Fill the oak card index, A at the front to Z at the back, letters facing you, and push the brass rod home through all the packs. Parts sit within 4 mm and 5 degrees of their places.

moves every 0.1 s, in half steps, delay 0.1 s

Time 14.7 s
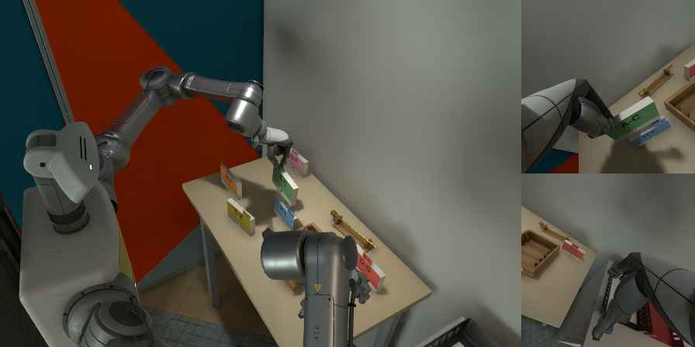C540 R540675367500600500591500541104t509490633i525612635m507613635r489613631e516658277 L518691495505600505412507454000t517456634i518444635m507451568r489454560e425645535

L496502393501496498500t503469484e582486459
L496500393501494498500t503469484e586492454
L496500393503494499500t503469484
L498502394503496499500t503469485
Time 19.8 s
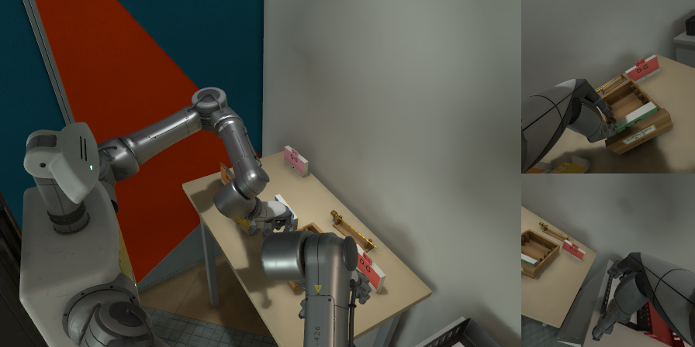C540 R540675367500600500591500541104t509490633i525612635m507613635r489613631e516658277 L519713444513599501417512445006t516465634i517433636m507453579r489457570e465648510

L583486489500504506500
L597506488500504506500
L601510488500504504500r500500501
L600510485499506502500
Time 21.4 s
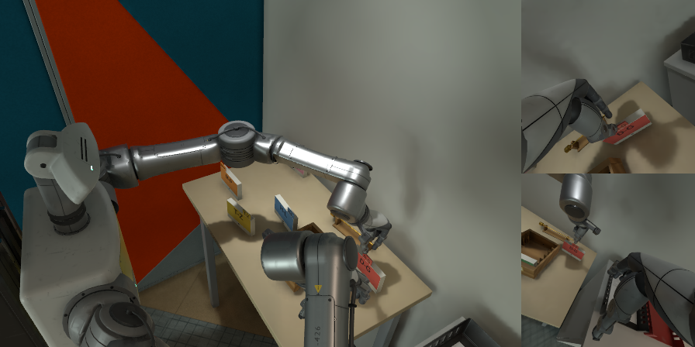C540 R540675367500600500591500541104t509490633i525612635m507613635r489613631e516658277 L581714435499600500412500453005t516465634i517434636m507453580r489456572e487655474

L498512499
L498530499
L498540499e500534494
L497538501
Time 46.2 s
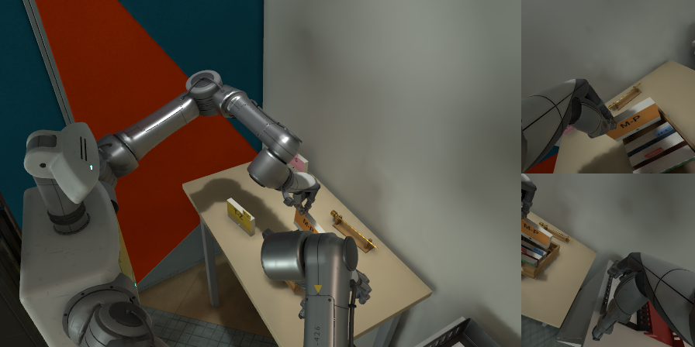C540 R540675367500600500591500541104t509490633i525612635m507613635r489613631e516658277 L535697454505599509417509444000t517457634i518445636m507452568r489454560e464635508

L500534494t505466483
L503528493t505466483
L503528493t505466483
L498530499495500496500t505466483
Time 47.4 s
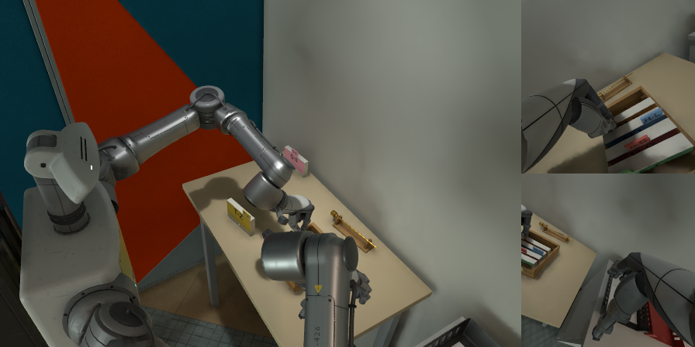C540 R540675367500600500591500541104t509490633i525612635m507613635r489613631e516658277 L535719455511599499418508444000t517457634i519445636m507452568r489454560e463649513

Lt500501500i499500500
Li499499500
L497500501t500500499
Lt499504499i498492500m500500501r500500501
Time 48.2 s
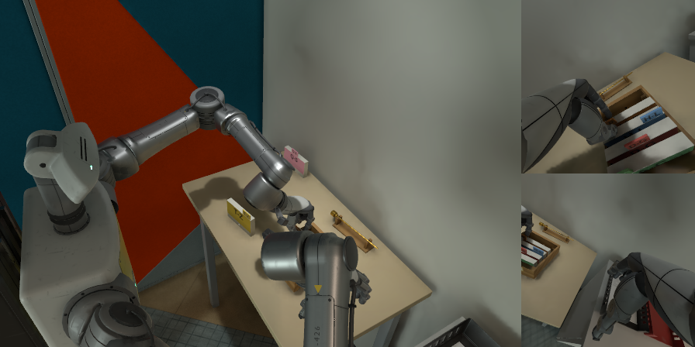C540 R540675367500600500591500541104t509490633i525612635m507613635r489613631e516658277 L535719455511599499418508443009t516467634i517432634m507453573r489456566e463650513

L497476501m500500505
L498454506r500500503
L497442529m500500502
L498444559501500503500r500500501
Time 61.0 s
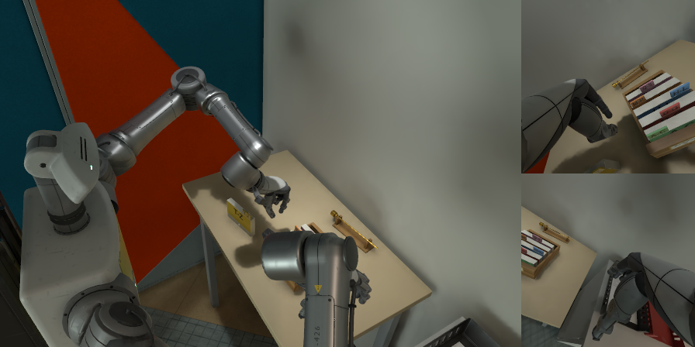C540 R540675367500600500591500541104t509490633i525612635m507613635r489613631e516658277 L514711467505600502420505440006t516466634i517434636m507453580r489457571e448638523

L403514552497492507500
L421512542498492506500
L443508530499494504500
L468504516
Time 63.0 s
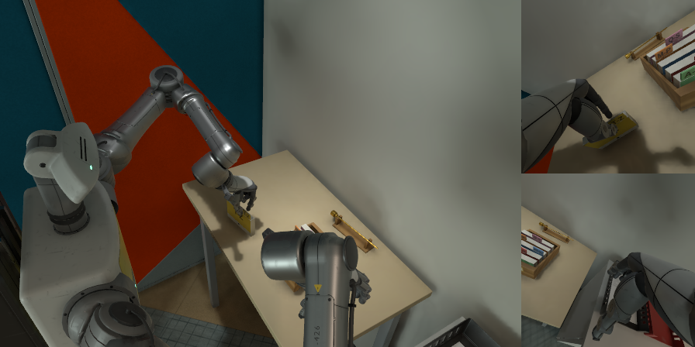C540 R540675367500600500591500541104t509490633i525612635m507613635r489613631e516658277 L491723480500600500424500434006t516466634i517434636m507453580r489457571e430643533

hold
Lt500498500i500502500
Lt501495500i501506500
Lt501495500
Lt501495500i501506500
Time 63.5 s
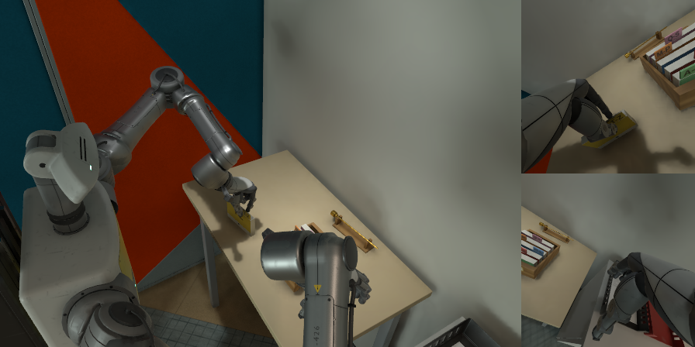C540 R540675367500600500591500541104t509490633i525612635m507613635r489613631e516658277 L491723479500600500424500434003t516464635i517436636m507453580r489457571e430644533

Lt501495500i501506500
Lt501495500i500505500
Lt501495500
Lt501493498i501509497
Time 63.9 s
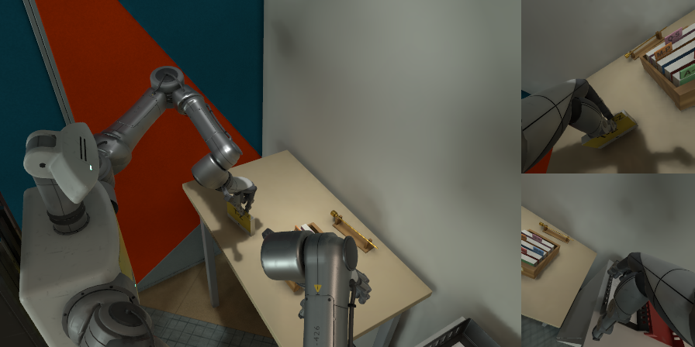C540 R540675367500600500591500541104t509490633i525612635m507613635r489613631e516658277 L491723479500600500424500434000t517459635i518442636m507453580r489457571e430644533

Lt502481492i504521491m500500497r500499497
Lt503470485i506532483r500500497
Lt504467483i507533482m500500496r500500497
L497496501t504467483i507533482m500500497r500500497
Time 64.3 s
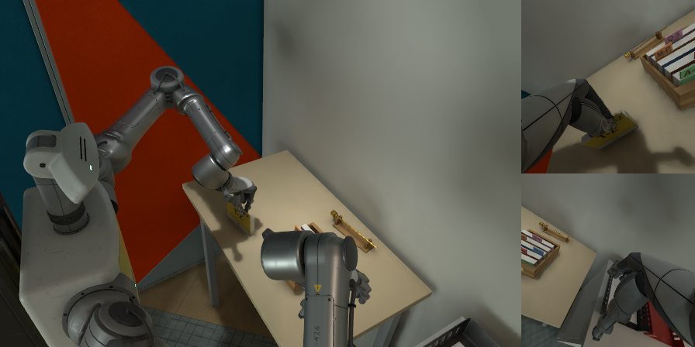C540 R540675367500600500591500541104t509490633i525612635m507613635r489613631e516658277 L491723479500600500425500434000t517457634i518444636m507453578r489456569e430644533

L497478501t504467483m500500497r500500497e494482500
L498456499t504468484m500500497r500500497e491468496
L499424497501502498500t504468484m500500497r500499497
L503402497t503468484m500500497r500499497
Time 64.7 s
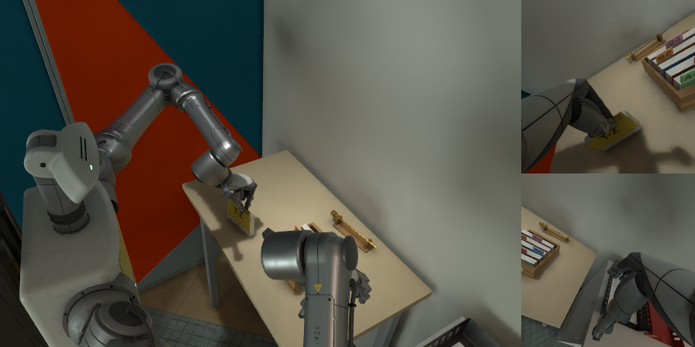C540 R540675367500600500591500541104t509490633i525612635m507613635r489613631e516658277 L491719480500600500424500434000t517456634i518444636m507453574r489456566e429640533

L516392491500504496500t504468484m500500497r500499497
L532396483500506496500t503468484m500500497r500499497
L557414470501508496500t503468484m500499497
L577436461501506496500t503468484r500499499
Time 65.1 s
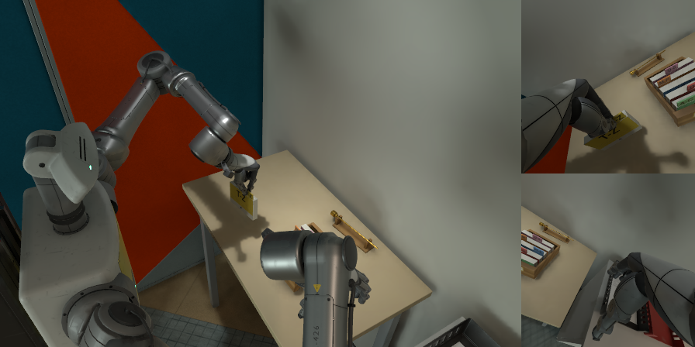C540 R540675367500600500591500541104t509490633i525612635m507613635r489613631e516658277 L495698478503600500423502437000t517456634i518444636m507453570r489455562e425630531

L591462454500506496500t503468484r500499499e581488456
L596482451500506496500t503468484m500499499e585494453
L597496450502506494500t503468484
L599502448502506494500t503468484
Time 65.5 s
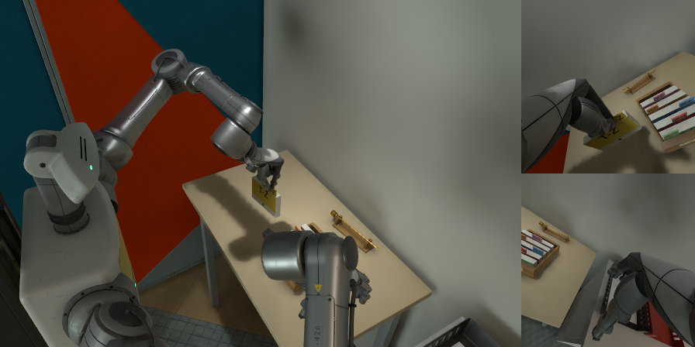C540 R540675367500600500591500541104t509490633i525612635m507613635r489613631e516658277 L514689469505600500420504440000t517456634i518444636m507452568r489454560e440626523

L599504448500504494500t503468484
L601506449500504494500t503468484
L599506450500506494500t503468484
L593504453500506494500t503468484
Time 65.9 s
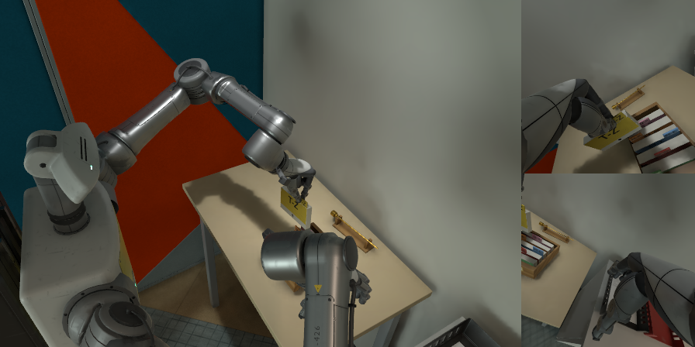C540 R540675367500600500591500541104t509490633i525612635m507613635r489613631e516658277 L535690458507600501418506443000t517456634i518444636m507451568r489454560e457629511

L576502463t503468484
L555502474500502496500t503468484
L527502487500502496500t503468484
Lt503468484
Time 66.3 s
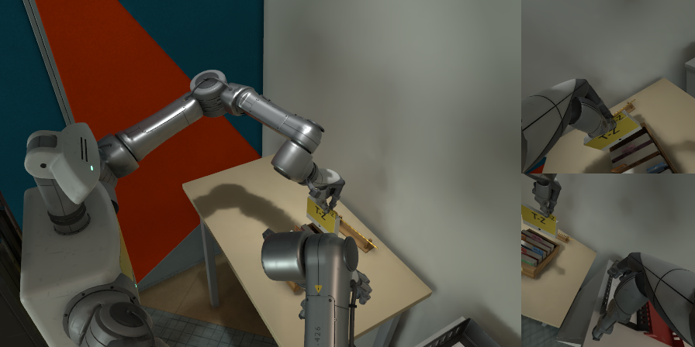C540 R540675367500600500591500541104t509490633i525612635m507613635r489613631e516658277 L552690449509600501416508446000t517456634i518444636m507451568r489454560e469632500

L497498501t503468484
Lt503468484
L497498501501500498500t503468484
L497506501501498498500t503468484
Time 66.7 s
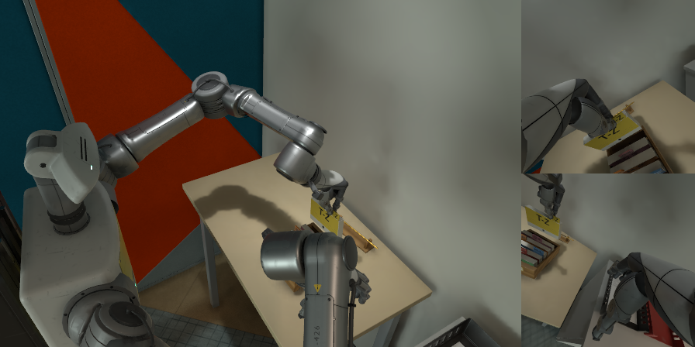C540 R540675367500600500591500541104t509490633i525612635m507613635r489613631e516658277 L553691449510600501416509446000t517456634i518444636m507451568r489454560e469632500

L497514503501496496500t503468484
L497526503t503468484
L497536503501498498500t503468484
L497542503501498498500t503468484
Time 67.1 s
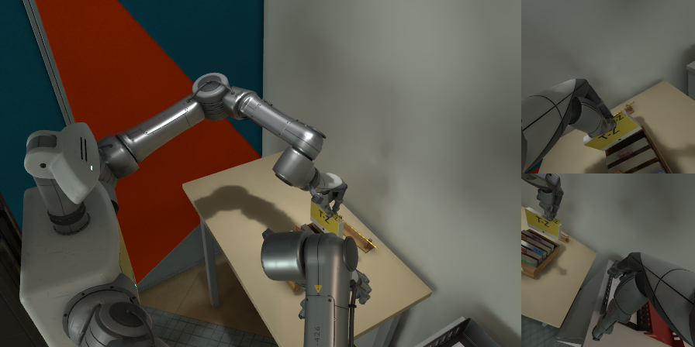C540 R540675367500600500591500541104t509490633i525612635m507613635r489613631e516658277 L554694449512599502418511444000t517456634i518444636m507451568r489454560e470633500

L497544503t503468484
L494540504t503468484
L493532508t502468484
L492526510502500501500t502468484i507534481
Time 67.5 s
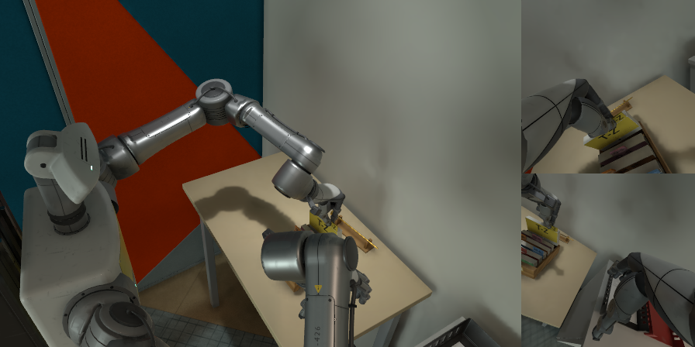C540 R540675367500600500591500541104t509490633i525612635m507613635r489613631e516658277 L553703449512599502418511444000t517456634i518444636m507451568r489454560e471638500

L493526508t502468484
L497538503507500505500t502468484
L503550499512500509500t504468484
L508562497513500511500t504469484
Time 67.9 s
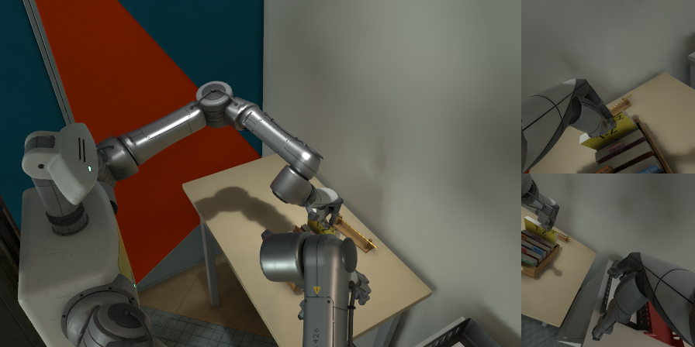C540 R539674366500600500591500541104t509490633i525612635m507613635r489613631e516658277 L553706449512599504418512444000t518456634i518444636m507451568r489454560e472640500

L508570497511500511500t504468484
L509578499t504466483
L509504505497500501500t505463483i506528484
L511490511498500499500t506455481i504519488
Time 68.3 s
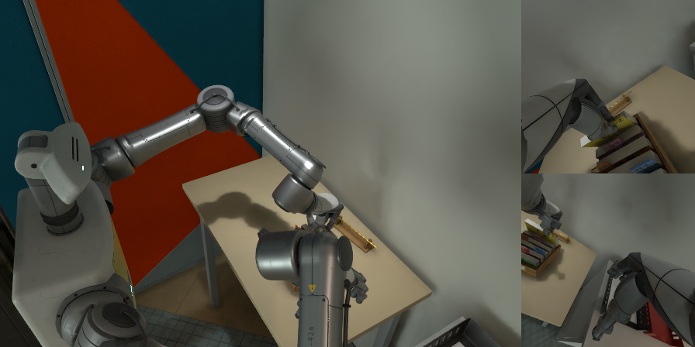C540 R538674367501600500591499541104t509490633i525612635m507613635r489613631e516658277 L552710448509599511417513445000t515468636i520457631m507451568r489454560e475641494

Lt506456482
Lt506457481
Lt506457481
L496500500t506458481
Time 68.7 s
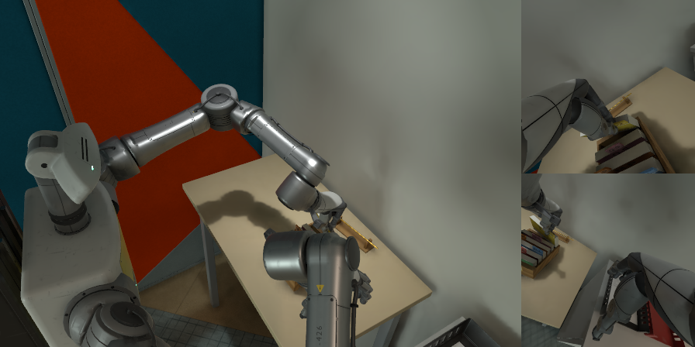C540 R540675367500600500591500541104t509490633i525612635m507613635r489613631e516658277 L554708449509599510417513445000t516466636i520455632m507451568r489454560e475639495

L497492501500500500500t506458481
L497480501498500499500t506458481
L497466503496502499500t506458482
L494456504492504499500t506458482
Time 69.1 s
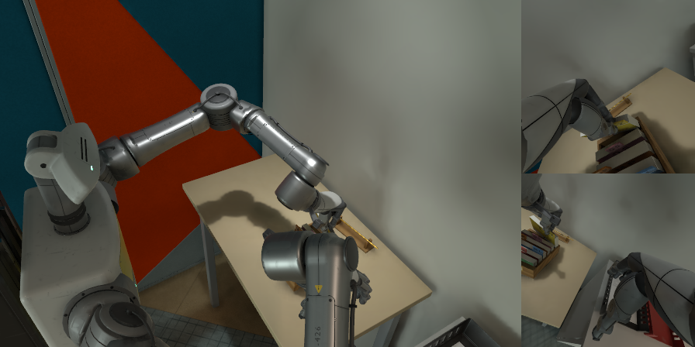C540 R540675367500600500591500541104t509490633i525612635m507613635r489613631e516658277 L554707448509599510417513445000t516466636i520455632m507451568r489454560e474639496

L492456503490504498500t506458481i505522486
L494462504491504496500t506458482
L497476503493502497500t506458482
Lt506458482
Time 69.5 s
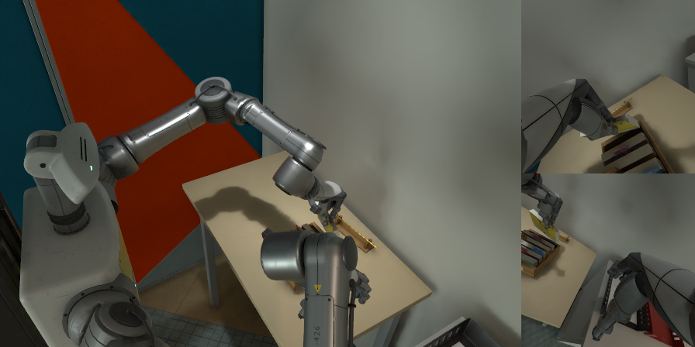C540 R540675367500600500591500541104t509490633i525612635m507613635r489613631e516658277 L553699449511599503416511447000t516466636i520455632m507451568r489454560e471635500

Lt506458482
Lt506458482
Lt505458482
Lt505459482
L495498502t505459482
Lt505459482
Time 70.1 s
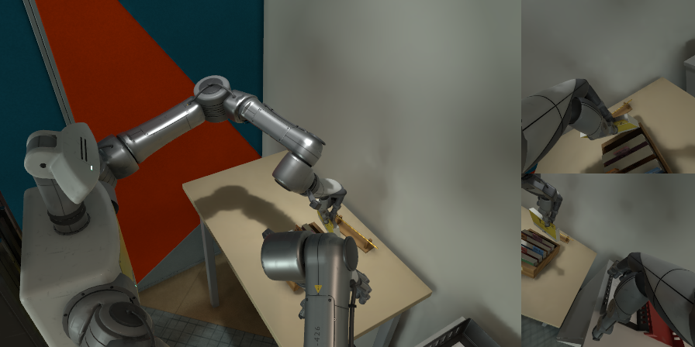C540 R540675367500600500591500541104t509490633i525612635m507613635r489613631e516658277 L554698449511599502416510446000t516466636i520455632m507451568r489454560e470635500

L495498502t505459482
Lt505459482
Lt505459482
Lt505459482
L497498501499498502500t505459482
L501500503496494505500t505459482
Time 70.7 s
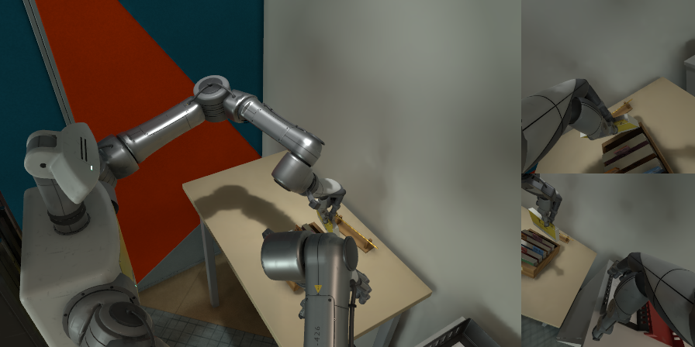C540 R540675367500600500591500541104t509490633i525612635m507613635r489613631e516658277 L553698449511599502416510447000t516466636i520455632m507451568r489454560e470635501

L502502505493490508500t505459482
L505504508489484513500t505459482
L507506509485480516500t505459482
L507508509485478518500t505459482
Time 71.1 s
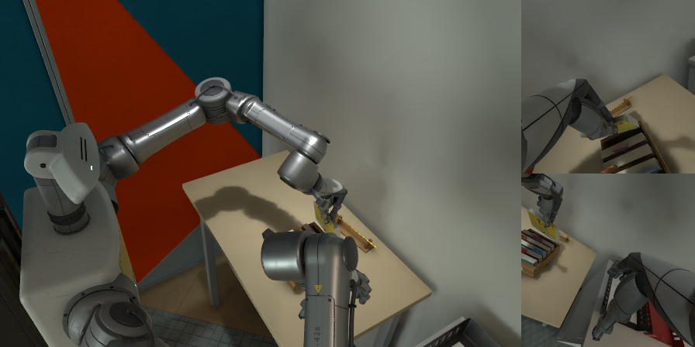C540 R540675367500600500591500541104t509490633i525612635m507613635r489613631e516658277 L554699450505600497420502440000t516466636i520455632m507451568r489454560e471637500

L505506508485480516500t505459482
L504504506489486511500t505459482
L500502504493490506500t505459482
L497498503497496503500t505459482i505523485
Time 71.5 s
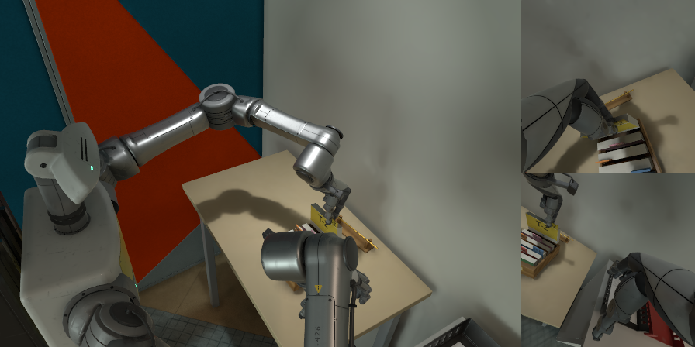C540 R540675367500600500591500541104t509490633i525612635m507613635r489613631e516658277 L556701451495599487429487430000t516466636i520455632m507451568r489454560e474640497

L497496501t505459482
Lt505459482
Lt505459482
Lt505459482
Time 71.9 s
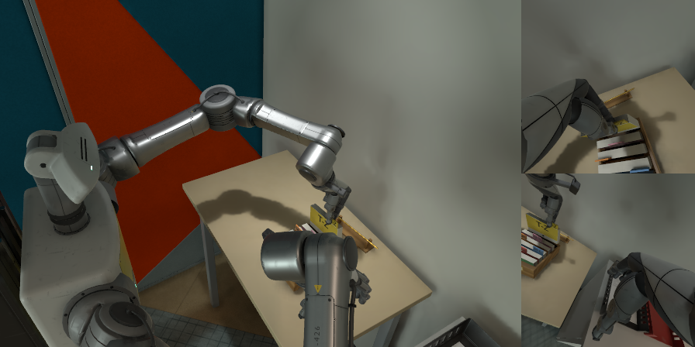C540 R540675367500600500591500541104t509490633i525612635m507613635r489613631e516658277 L556701451494599485431485429000t516466636i520454632m507451568r489454560e474640497

L496498500t505459482
L496500500500498500500t505459482
L496504500502496501500t504459482
L497512501502496501500t504459482
L497520501t504459482
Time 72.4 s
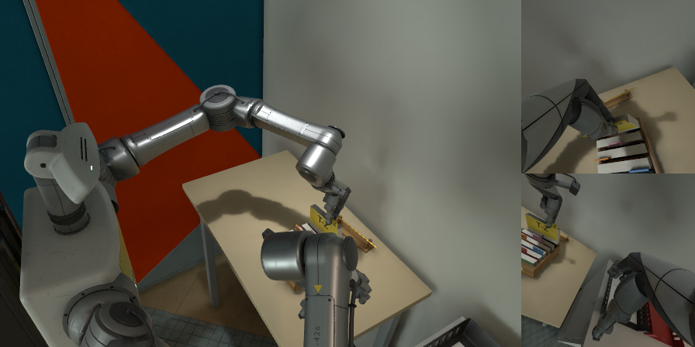C540 R540675367500600500591500541104t509490633i525612635m507613635r489613631e516658277 L555701451494599486432485428000t516465636i520454632m507451568r489454560e474641497

L494520504t504459482
L493516506t504459482i505524485
L493512506t504459483
L494514504t504460483
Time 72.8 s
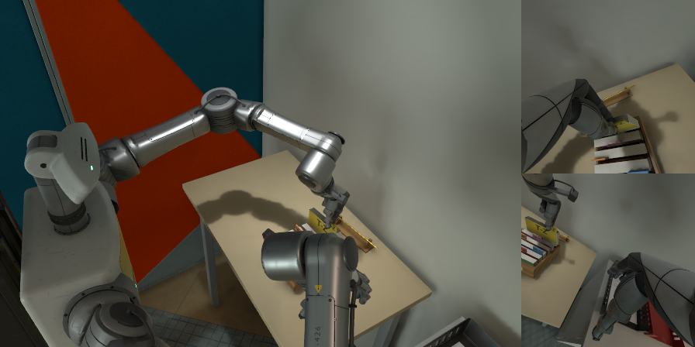C540 R540675367500600500591500541104t509490633i525612635m507613635r489613631e516658277 L555706452494599486433485428000t516465636i520454632m507451568r489454560e474643497

L493518506t504460482
L495522507502500501500t504460482
L500528500505500504500t504460482
L503534493510500506500t504460482
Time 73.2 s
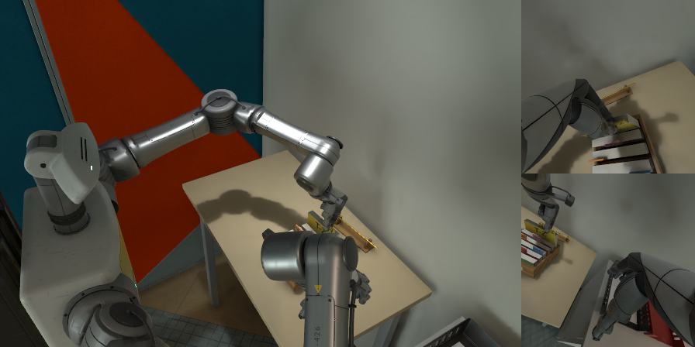C540 R540675367500600500591500541104t509490633i525612635m507613635r489613631e516658277 L555710452494599486432486428000t516465636i520454632m507451568r489454560e474644498

L504536489510500506500t504460482
L504534491509500505500t504460483i505525484
L501528496505500504500t504460483
L500520500504500501500t504460483
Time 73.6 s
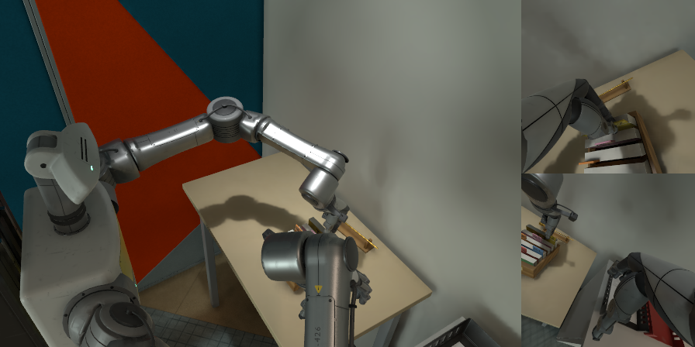C540 R540675367500600500591500541104t509490633i525612635m507613635r489613631e516658277 L556718451489599493433487427000t516465636i520454632m507451568r489454560e478648492

L498510499t504460483
L498504499t503468488i504520488
Lt501487497i502508496
Lt500501500i500499500
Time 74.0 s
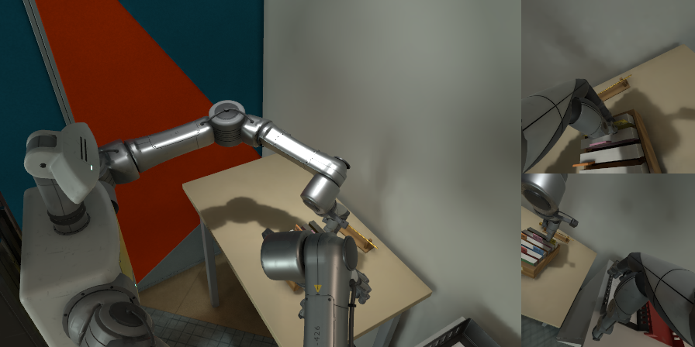C540 R540675367500600500591500541104t509490633i525612635m507613635r489613631e516658277 L556721451488599494433488427000t516465636i520454632m507451568r489454560e479649491

hold
hold
Lt500500499i500500501
Lt500502500i500499501
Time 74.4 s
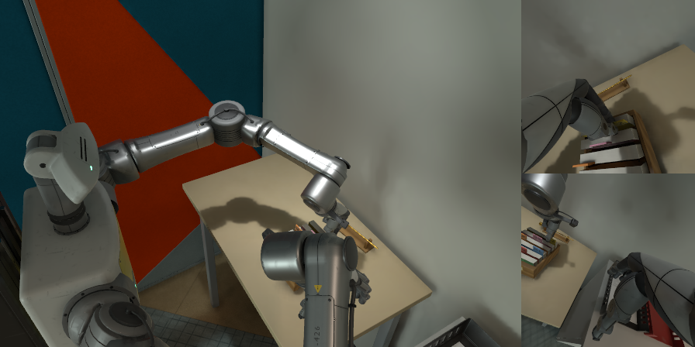C540 R540675367500600500591500541104t509490633i525612635m507613635r489613631e516658277 L556721451488599494433488427000t516467636i519451633m507451568r489454560e479649491

Lt500504499i499491501m500501503r500501503
Lt499505498i497482501m500501506r500501506
Lt499506498i496474502m500500506r500501507
Lt500503499i496474501m500500504r500501506
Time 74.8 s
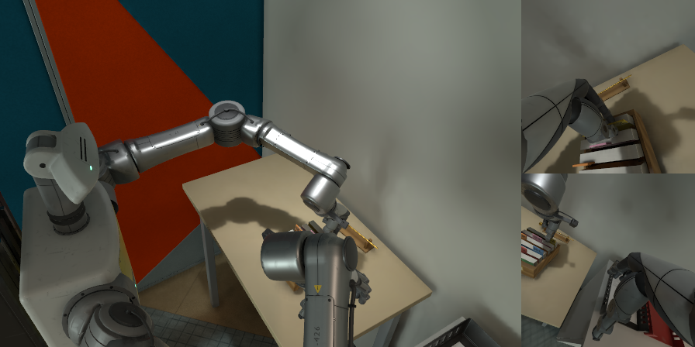C540 R540675367500600500591500541104t509490633i525612635m507613635r489613631e516658277 L556721451488599494433488427004t515470635i519448633m507452570r489455563e479649491

Lt500499500i496476502m500500502r500501505
Lt501496501i499494501m500500502r500501504
Lt501495500i501506501m500500502
Lt501494500i501510501m500500502
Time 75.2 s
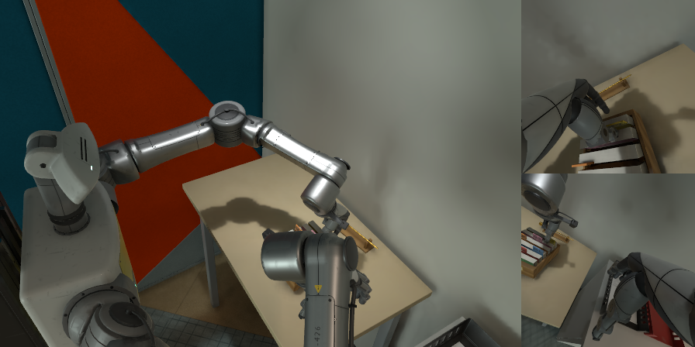C540 R540675367500600500591500541104t509490633i525612635m507613635r489613631e516658277 L556721451488599494433488427020t515473634i515421634m507452575r489456570e479649491

Li501508500m500500502
Lt501495499m500500502
Lt501495499m500500502
Lm500500502
